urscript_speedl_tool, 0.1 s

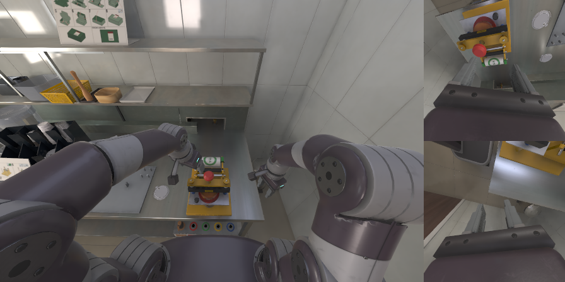R 226 569 293, 0 100 -1, -41 1 91, 43. L -78 454 332, 10 95 29, -92 -2 40, 75. Base. Camera 884, 0 69 72, 100 0 0

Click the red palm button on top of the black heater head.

halt
